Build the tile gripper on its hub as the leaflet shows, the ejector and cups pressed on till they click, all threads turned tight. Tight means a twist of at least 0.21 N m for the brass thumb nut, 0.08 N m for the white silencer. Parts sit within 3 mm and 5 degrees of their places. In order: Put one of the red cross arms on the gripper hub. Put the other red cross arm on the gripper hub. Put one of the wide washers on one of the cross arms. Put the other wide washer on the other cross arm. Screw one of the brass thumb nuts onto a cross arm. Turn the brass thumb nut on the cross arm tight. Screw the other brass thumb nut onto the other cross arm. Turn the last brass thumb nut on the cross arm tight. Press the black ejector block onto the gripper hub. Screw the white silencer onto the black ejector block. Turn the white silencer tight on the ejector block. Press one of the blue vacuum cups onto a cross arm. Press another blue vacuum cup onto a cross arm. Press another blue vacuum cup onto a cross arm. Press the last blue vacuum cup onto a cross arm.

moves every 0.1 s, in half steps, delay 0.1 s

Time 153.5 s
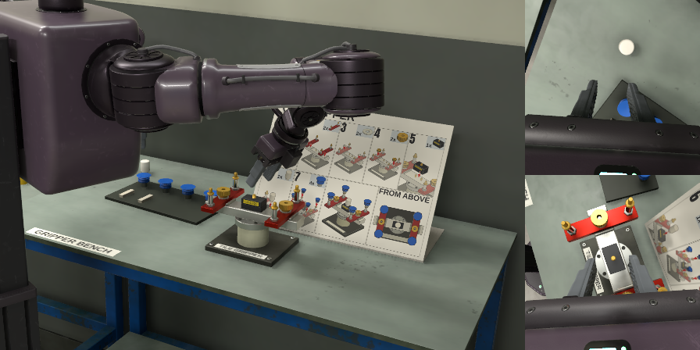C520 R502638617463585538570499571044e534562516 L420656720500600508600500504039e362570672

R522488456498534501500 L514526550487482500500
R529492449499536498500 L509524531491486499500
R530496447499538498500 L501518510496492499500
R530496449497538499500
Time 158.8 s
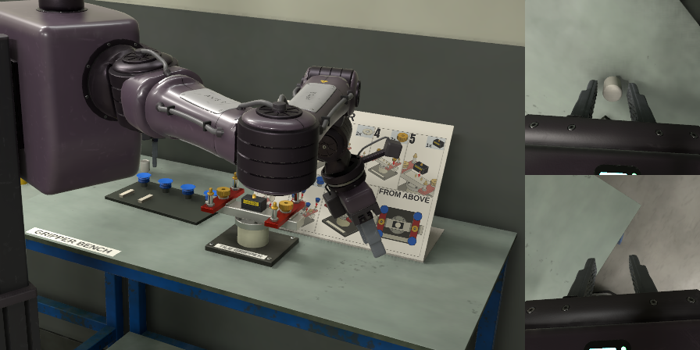C520 R551635533542591509520500402044e506568456 L423672728500600500599500514035e380576675

hold
hold
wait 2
L499492498
L500482494500498500500
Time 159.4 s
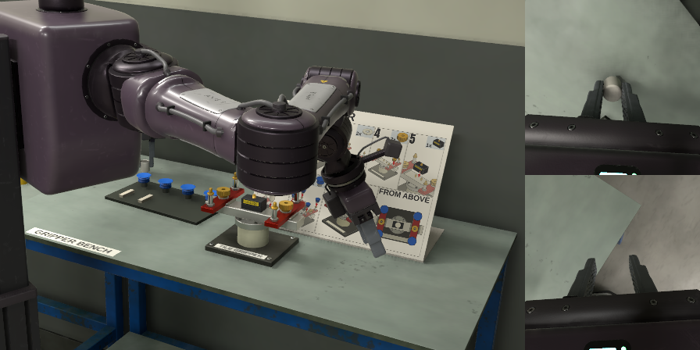C520 R551635533542591509520500402044e506568456 L423672728500600500599500514023e379576675

L509466478500488500500
L519454457500476500500
L530458430500468500500
L540468409500464500500e478488499
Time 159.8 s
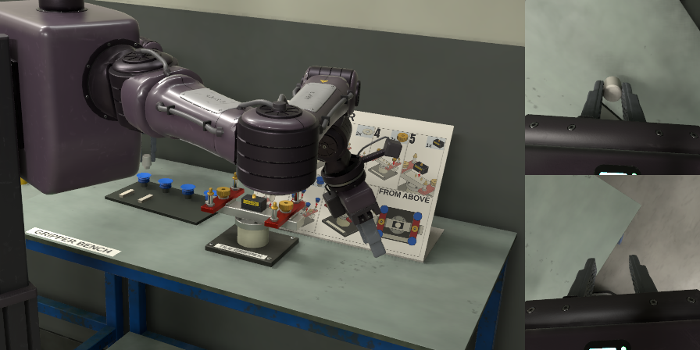C520 R551634533542591509520500402044e506567456 L426665722500600500596500527023e373573674

L545472401500462500500
L545472401498462501500
R500498500 L546472403498462501500e510486503
L546472403498462501500e518476504
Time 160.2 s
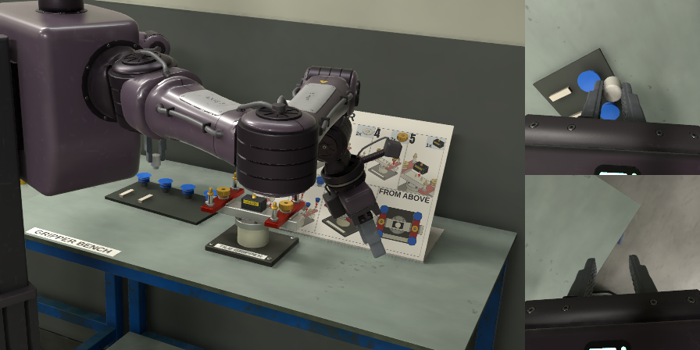C520 R551635533542591509520500402044e506568456 L436659700500600500585500553023e371571674

L545472401500464500500e526468508
L545474401500464500500e536462504
L543472402497462499500e542460504
L544472403497462499500e552458503
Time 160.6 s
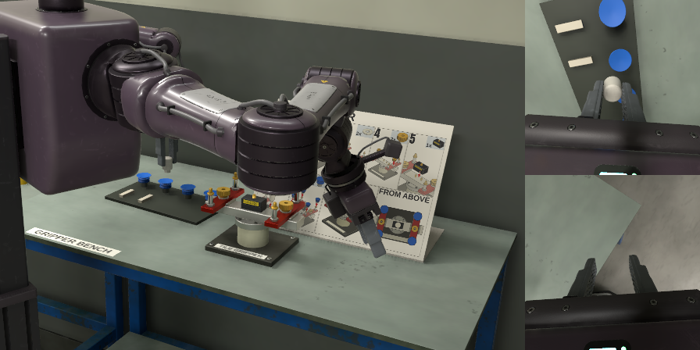C520 R551634533542591509520500402044e506567456 L447653679500600501567499574023e377563675

L544472403498462501500e559452500
L544472403500462500500e573454495
L548470404500462500500e578456491
L552472407498462501500e582458485
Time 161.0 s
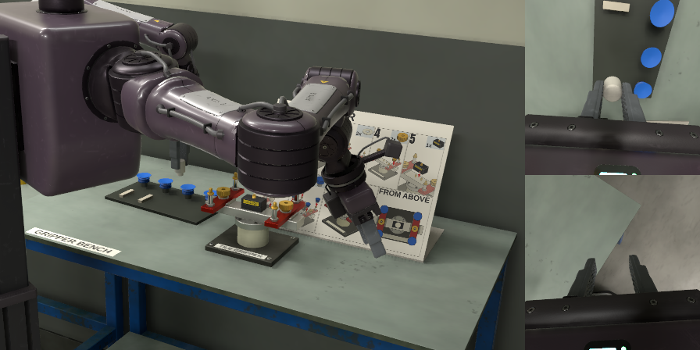C520 R551634533542591509520500402044e506567456 L457647658500600501543499590023e392553674

L556472414498462501500e586460478
L563468420499462498500e587464471
L571466426499460498500e588474466
L575468431500462500500e588476460
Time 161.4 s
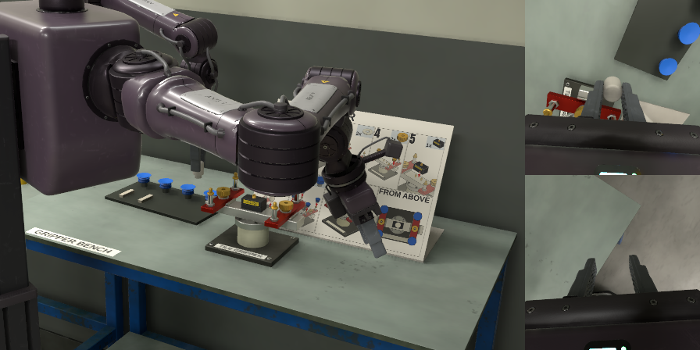C520 R551634533542591509520500402044e506567456 L471640639500600500516500599023e411545668

L580466437500462500500e586472450
L583466441499462498500e581480448
L580474446499462498500e575492448
L570488452499464498500e567490444
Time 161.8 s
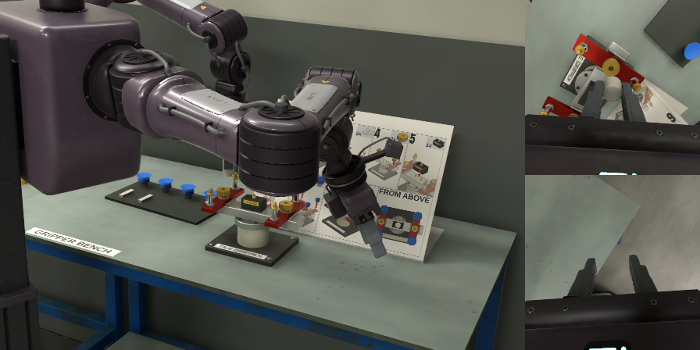C520 R551635533542591509520500402044e506567456 L489633626500600500487500599023e429540657

L545516467499466498500e549504459
L524540483499472498500e533524480
L507540495499484498500
L499524503
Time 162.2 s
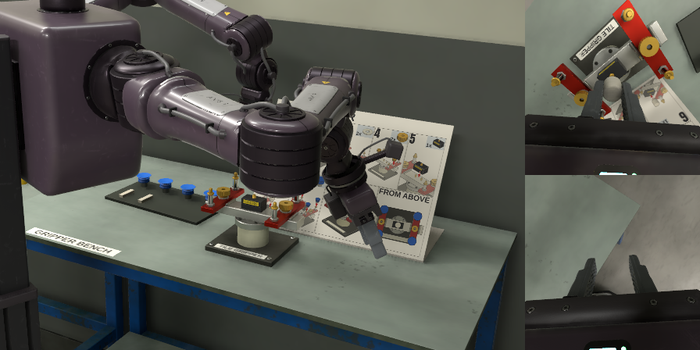C520 R551635533542591509520500402044e506568456 L499638619500600500464500593023e437543651

L496510501
L496502499500500500500
hold
hold
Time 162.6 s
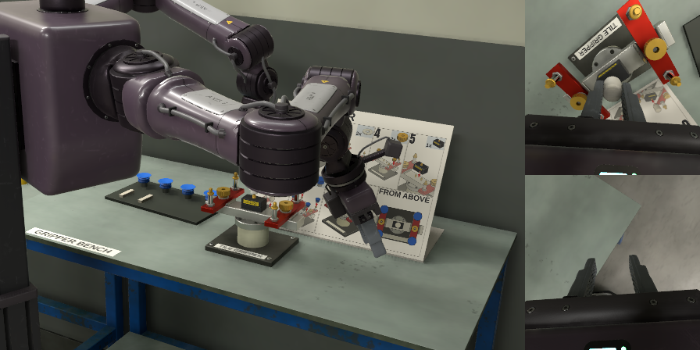C520 R551635533542591509520500402044e506568456 L499641619500600500463500593023e437544651

hold
hold
L497498503
L497498503
hold
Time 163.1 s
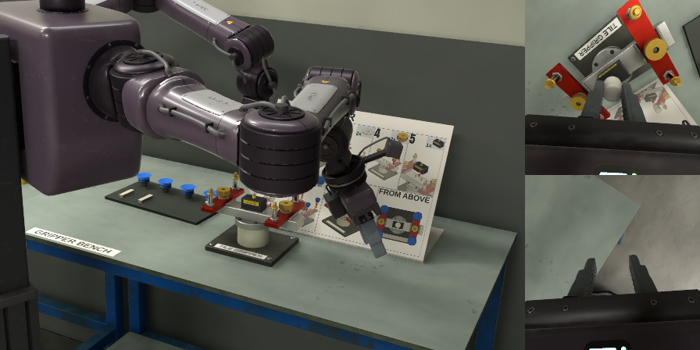C520 R551635533542591509520500402044e506568456 L499641620500600500463500593023e437544651

hold
L496502501
L498506501
L498506501
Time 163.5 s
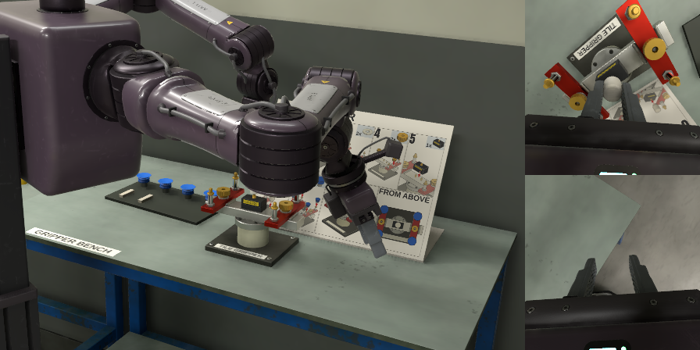C520 R551635533542591509520500402044e506568456 L499641620500600500463500593023e437544651

L497506499
L496504499
L496504501
hold
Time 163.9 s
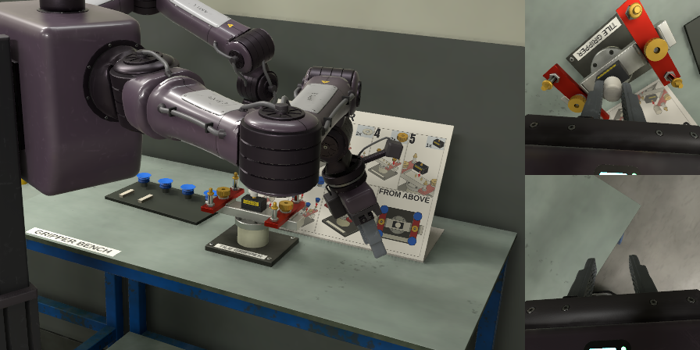C520 R551635533542591509520500402044e506568456 L499643620500600500463500593023e437545652

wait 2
L496500501500500500509
L496502501500508500500
L496502501500544500500
L496502501500584500500e505480485
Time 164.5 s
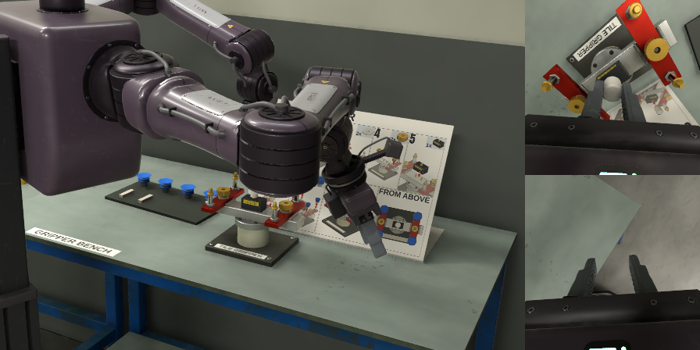C520 R551635533542591509520500402044e506568456 L499643620500600500470500595023e437545651

L496502501500602500500
L496502501500606500500e507472478
L496502501500606500500
L496502501502606499509
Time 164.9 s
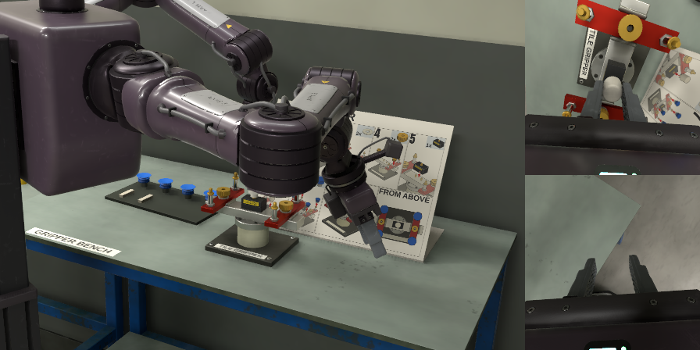C520 R551635533542591509520500402044e506567456 L499643620500600499544501590024e437538648

L496502501502606499500e508472474
L496502501500606500500
L496502501500606500500
L496502501500606500500
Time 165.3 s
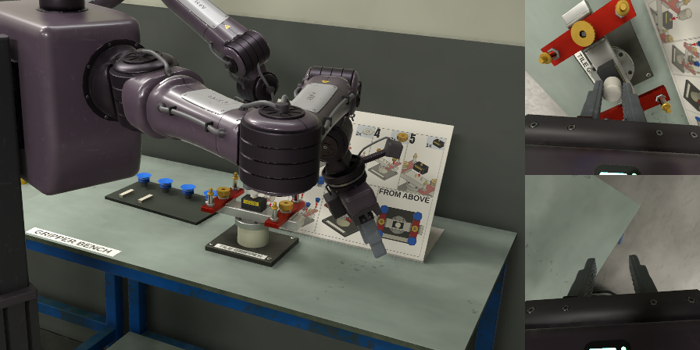C520 R551635533542591509520500402044e506567456 L499643620500600499595500531024e438532643

L496502501502606499500e505492485
L496500499502606499500e504500494
L496500499500606500500e503506501
L496500499500606500500
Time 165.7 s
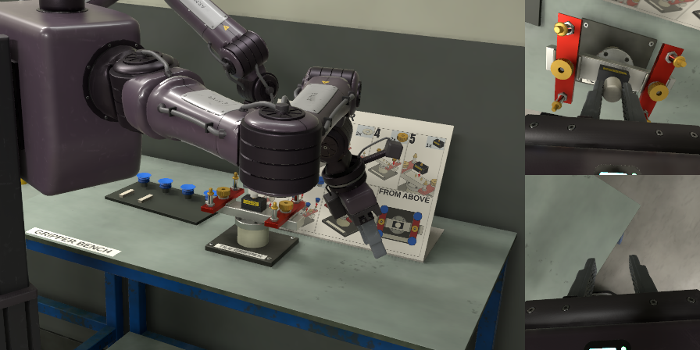C520 R551635533542591509520500402044e506567456 L499643620500600500588500453024e438531642

L496500499500606500500e504500494
L496500499500606500500e503508503
L496500501500604500500e502510506
L496500501500606500500
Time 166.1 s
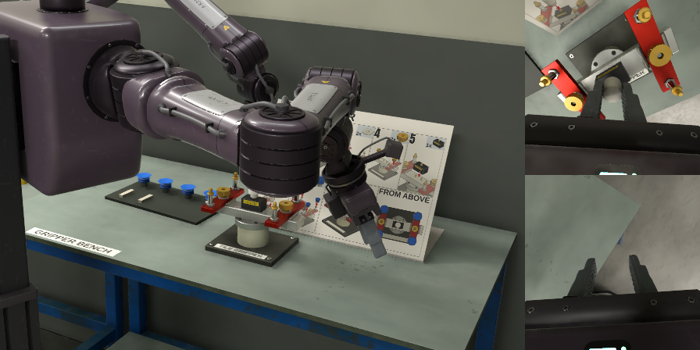C520 R551635533542591509520500402044e506568456 L499643620500600500527500404024e438531642

L494500502500606500500e503500497
L494500502500606500500e503508503
L494500502500604500500e505502496
L494500502500606500500e506502494
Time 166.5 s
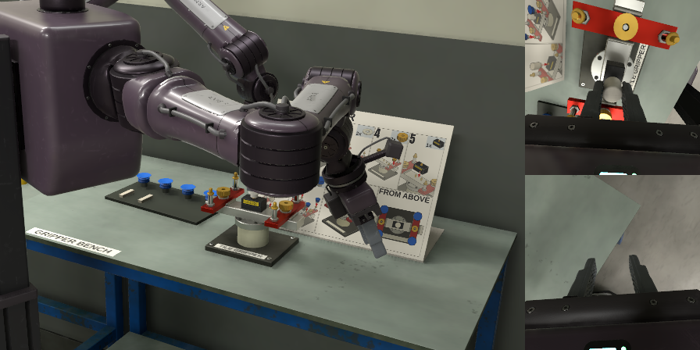C520 R551635533542591509520500402044e506567456 L499643620500600500450500414024e438530641

L496500501500606500500e506506498
L496500501500606500500e506506498
L496500501500604500500e505504496
L496500501500604500500
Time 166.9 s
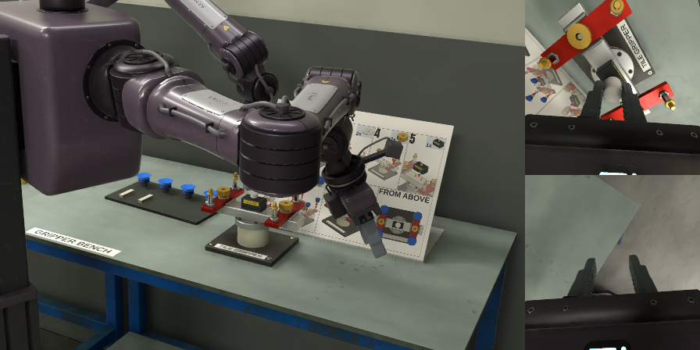C520 R551635533542591509520500402044e506567456 L499643620500600500403500476024e438531641

L496500501500606500500
L496500501502600499500
L496500501502560499500
L496500501500520500500
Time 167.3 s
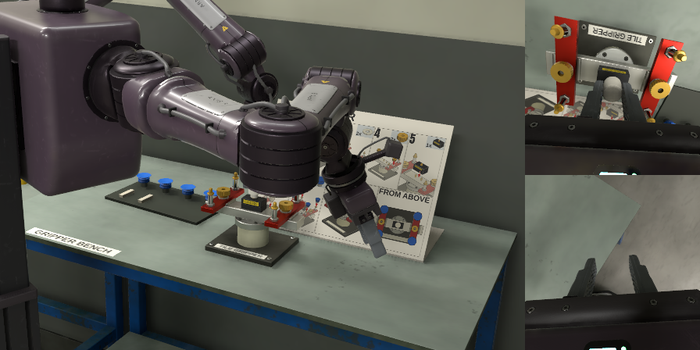C520 R551635533542591509520500402044e506568456 L499643620500600500412500548024e439526636

L496500501500504500500
hold
L496500501500500500510
L496500501500500500508
hold
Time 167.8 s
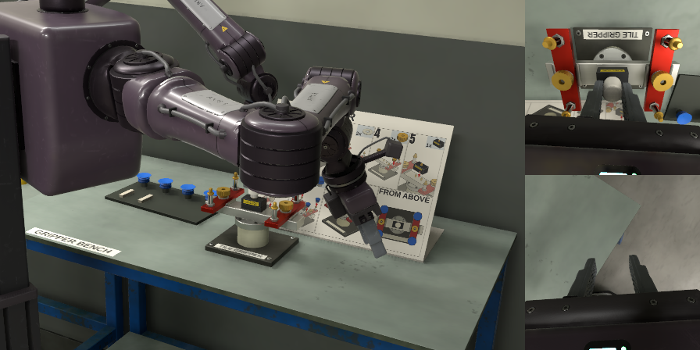C520 R551635533542591509520500402044e506568456 L499643620500600500414500551024e439526636

hold
L498498501500492500500
L497498499500454500500
L497498499500414500500
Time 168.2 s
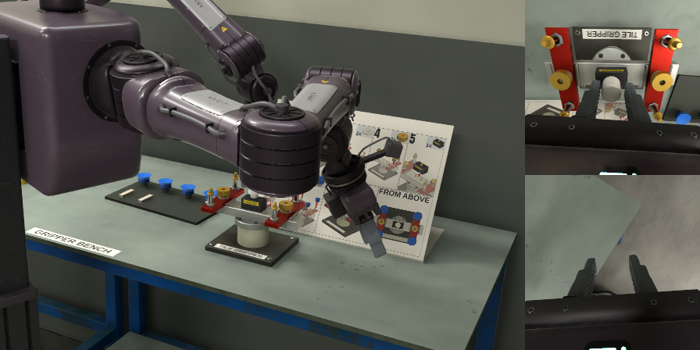C520 R551635533542591509520500402044e506568456 L499644620500600500411500545032e439527638

L498500501500398500500
L498500501500394500500
L496498499500394500500
L497498499500394500500
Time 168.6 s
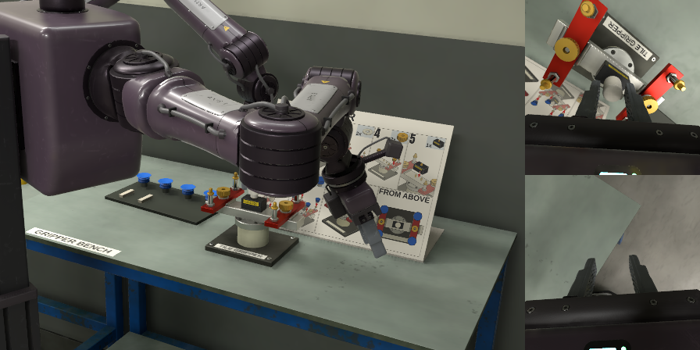C520 R551635533542591509520500402044e506568456 L499644620500600500405500470032e438534644

L497498499500394500500
L498500501500396500500
L496500501500394500500
L496498499500394500500e502526512
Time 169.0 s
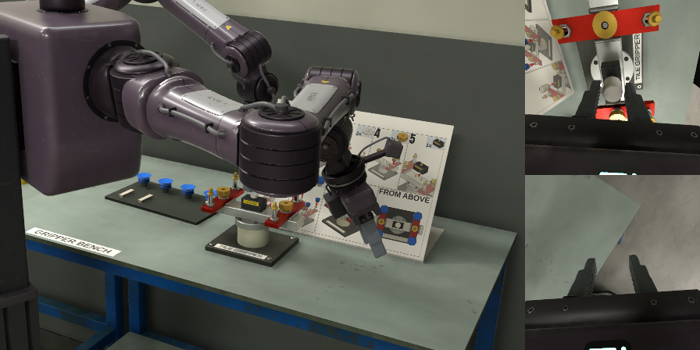C520 R551635533542591509520500402044e506568456 L499644620500600499455499410032e437541649

L497498499500394500500
L498498501500394500500
L496500501500394500500
L496500499500394500500
